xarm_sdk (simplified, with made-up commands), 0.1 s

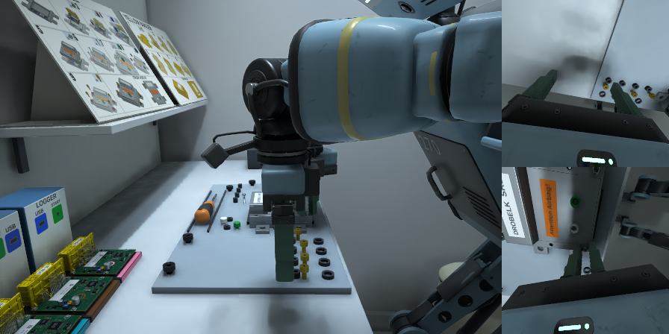R 395 59 51, 0 0 -100, -93 -36 0, 15. L 447 327 93, 0 0 -100, 1 -100 0, 101. Base. Camera 451 759 308, 8 -97 -23, -100 -7 -4
right.set_servo_cartesian([395.0, 59.1, 51.4, -180.0, 0.0, -69.1])
right.set_gripper_position(115)
left.set_servo_cartesian([447.0, 326.7, 93.2, -179.9, 0.0, 0.5])
left.set_gripper_position(778)
base.move(0.0, 0.0, 0.0)

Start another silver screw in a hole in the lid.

right.set_servo_cartesian([399.4, 55.4, 73.3, -179.9, 0.0, -67.3])
right.set_gripper_position(160)
left.set_servo_cartesian([447.2, 326.9, 92.9, -179.9, 0.1, 0.5])
base.move(0.0, 0.1, 0.0)
